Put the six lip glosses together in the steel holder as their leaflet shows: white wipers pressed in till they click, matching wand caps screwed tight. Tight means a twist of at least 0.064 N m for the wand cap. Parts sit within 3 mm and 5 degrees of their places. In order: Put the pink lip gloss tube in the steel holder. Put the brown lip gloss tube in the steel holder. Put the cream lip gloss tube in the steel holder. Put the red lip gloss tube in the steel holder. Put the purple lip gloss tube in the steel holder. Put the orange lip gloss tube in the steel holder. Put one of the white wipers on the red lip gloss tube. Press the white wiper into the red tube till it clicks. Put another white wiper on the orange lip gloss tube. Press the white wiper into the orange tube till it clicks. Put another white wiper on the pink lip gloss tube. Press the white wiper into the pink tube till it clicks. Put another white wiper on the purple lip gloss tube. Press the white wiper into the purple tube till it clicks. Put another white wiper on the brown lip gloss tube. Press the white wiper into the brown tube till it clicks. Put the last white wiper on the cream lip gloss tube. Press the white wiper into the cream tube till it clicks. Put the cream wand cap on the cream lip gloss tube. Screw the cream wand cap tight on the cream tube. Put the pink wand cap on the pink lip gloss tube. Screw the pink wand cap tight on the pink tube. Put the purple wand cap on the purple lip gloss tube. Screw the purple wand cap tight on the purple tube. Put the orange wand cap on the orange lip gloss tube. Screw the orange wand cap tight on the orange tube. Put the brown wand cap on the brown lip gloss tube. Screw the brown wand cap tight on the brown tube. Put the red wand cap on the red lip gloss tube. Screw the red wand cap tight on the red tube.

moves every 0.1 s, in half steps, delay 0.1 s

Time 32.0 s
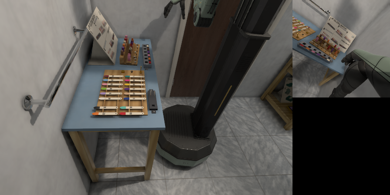C544 R559598579500600500400500507115t519487648i527625649m505626650r484626645e588574503

hold
B495500495
B483500485
B471501473
B465501467
R511498500 B468501470
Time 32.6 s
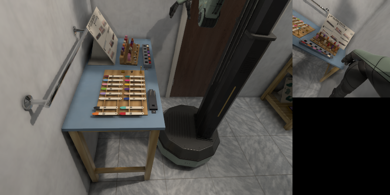C544 R574598581501600500401501513115t519487648i527625649m505626650r484626645e596574503

B479500481
hold
R485502500
hold
hold
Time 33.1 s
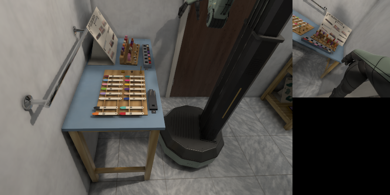C544 R586598581500600500402500518115t519487648i527625649m505626650r484626645e608574503

hold
hold
hold
hold
Rm500499500
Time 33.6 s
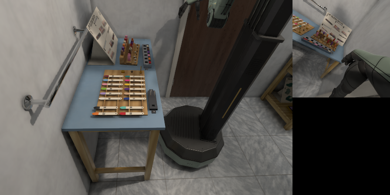C544 R587598581500600500402500518115t519487648i527625649m505626650r484626645e608574503

Ri498500500m500486501r500492501
Ri495500500m501449485r500462497
Ri493500499m502432456r502428468
Rm502448447r502436444
Rm502478461r504466441
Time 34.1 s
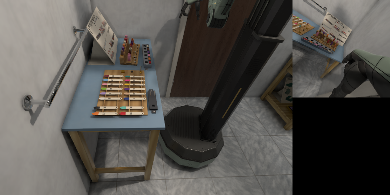C544 R587598581500600500402500518088t519487648i521625649m506563621r483566629e608574503

Rr502493465
Rm500498492
Rm500500494
hold
hold
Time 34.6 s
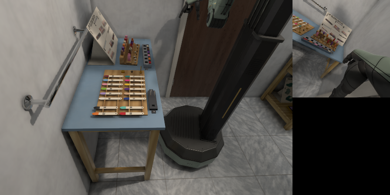C544 R587598581500600500402500518083t520487647i520625648m508552590r487548580e608574503

R481500488500502500500t500502501i499491502
R461500473500504500500t500506501i500488502
R438500457500506500500t500509501i500486501
R421498445500508500500t500511501i500488500
R413500440500510500500t500509501i500490500
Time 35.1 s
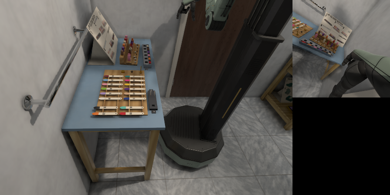C544 R576598574500600500402500522069t520493648i520611650m508553589r487548580e605576497

R413500440499510502500t500506499i500490500
R414500440501508503500t500505498i500489500
R414500440501508503500t500507499i500489500
R413500440499510502500t500509500i500489500
R411500439499510502500t500510500i500489500
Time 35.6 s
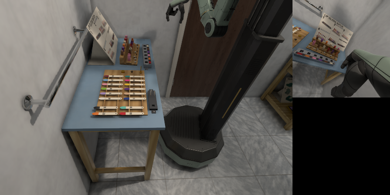C544 R552598557501600500405501531048t520506649i520594650m508553589r487548580e601579480

R411500439501510503500t500511500i501489500
R413502440501508503500t500511500i501489500
R415504443499508502500t500511500i500495500
R417508444499510502500t500511500i500495500
R415516443501510503500t500511500
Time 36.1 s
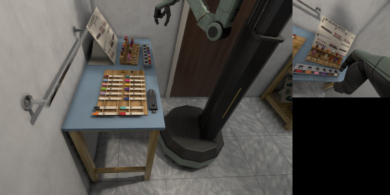C544 R528598541501600500408501539025t520522649i521580650m508552589r487548580e602580472

R415524443501510503500t500511500
R417532444498510504500t500502499i500495499r500500499
R417538446498510504500t500499500i500499500
R420544447499510502500t500501500i500501500
R422548448499510502500t500502500i500499500
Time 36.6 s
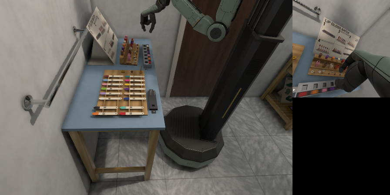C544 R505607525501600500412501548014t520531648i521576650m508552589r487548580e602580472

R424550449499508502500t501508499i501494499m500500498r499500498
R427550452499508502500t500502500i500501500m500500501r499500500
R440540462501508503500m500500501r500500501
R456530471499506502500t499499501
R476516484499504502500
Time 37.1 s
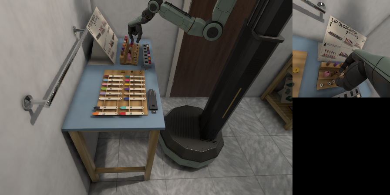C544 R486619512501600500417500555010t520535648i521576650m508553590r487548580e595579474

R493506495
hold
hold
R496508500500516500500
R491518501500536500500
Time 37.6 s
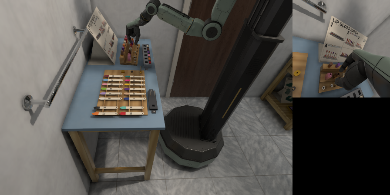C544 R485621511500600500418500558011t519535649i521577650m508553590r487548580e593579474

R489522500500546500500
R487524499500552500500
R487526501500558500500
R487528501500560500500
R485530500501562498500
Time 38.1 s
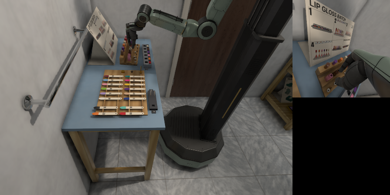C544 R481627511500600499456500590011t519535649i521577650m508553590r487548580e585578474

R485528500501564498500
R486524498500556500500
R489520500500546500500
R496510500501526498500
R500502500
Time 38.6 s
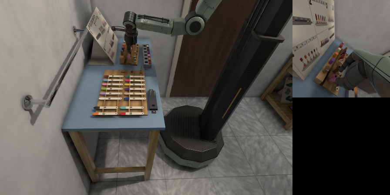C544 R478634511500600500506500600011t519535649i521577650m508553590r487548580e567573474

R500500500500500500500
hold
R500502500
R498514504
R497528507
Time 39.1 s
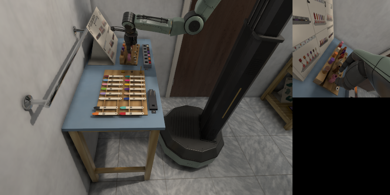C544 R478635511500600500507500600011t519535649i521577650m508553590r487548580e566572474

R498538506
R499540502
R500534500
R501524498
R501512498
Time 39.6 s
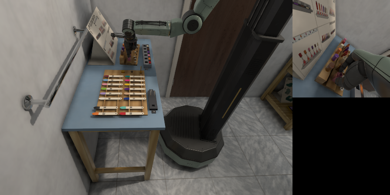C544 R477645512500600500507500600011t519535649i521577650m508553590r487548580e564572474

hold
hold
R500502500t500504499i500499500
Rt500507499i500496500
R500502500500498500500t500506500
Ri500496500
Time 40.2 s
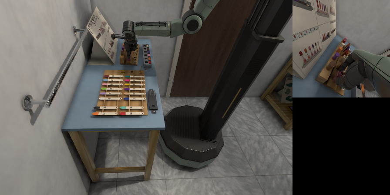C544 R477646512500600500506500600007t519538648i521576650m508553590r487548580e564572474

Rt500502499i500496499m500500499r500500499
R500496500500502500500t501507497i501492497m500500496r500500497
R500478500t501512496i502488496r500500496
R504460502i502490497m500500496
R531456509497498497500t501512497i501490497m500500496r500500497
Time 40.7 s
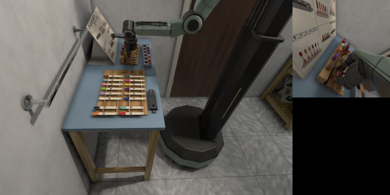C544 R478644512500600500506500600005t519539648i521573650m508553587r487549577e564572474

R559462520494496493500m500500496r500500497
R568478546490496492500i501489497m500500496r500500497
R567494569489494491500m500500496r500500497
R569502572489492489500m500500496r500501497
R573504559492494488500
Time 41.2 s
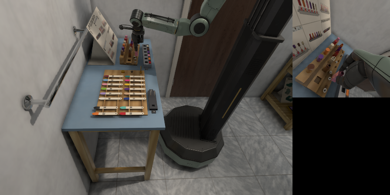C544 R492636521505600494503506600004t519540648i521574650m508553581r487549573e576576477

R561506536493494491500m500500497r500501497
R543510516494496493500
R522508505498498495500m500501498r500501498
R506504500
Rr499502499
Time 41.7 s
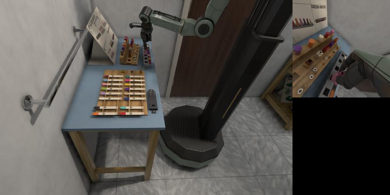C544 R506638530513598487499513599005t519540648i521574650m508553577r487550569e584577478

hold
hold
R497500503496500494500
R492500508493502486500
R490502509490502483500
